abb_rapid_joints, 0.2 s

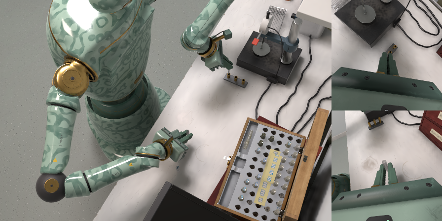R joints 76 69 -82 125 -87 35 -49, 458 -139 53, 20 79 -58, 97 -25 -1, 9. L joints 123 28 -116 135 -153 112 -78, 468 159 90, 51 28 -82, 50 -87 1, 4. Torso joints 185. Camera 771 -576 1301, -30 34 -89, 86 50 -10
T_ROB_R: MoveAbsJ [75.7,69.5,-81.8,124.9,-87.1,35.2,-48.5], vmax, fine, tool0;
T_ROB_R: g_MoveTo 8.6;
T_ROB_L: MoveAbsJ [123.5,27.9,-116.3,135.0,-153.2,112.3,-78.2], vmax, fine, tool0;
T_ROB_L: g_MoveTo 3.6;
Set_torso [184.8];

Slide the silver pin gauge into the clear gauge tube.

T_ROB_R: MoveAbsJ [75.9,73.3,-79.1,125.2,-79.1,40.3,-58.9], vmax, fine, tool0;
T_ROB_R: g_MoveTo 0.0;
T_ROB_L: MoveAbsJ [125.9,26.9,-113.7,135.7,-150.2,112.3,-80.4], vmax, fine, tool0;
T_ROB_L: g_MoveTo 0.0;
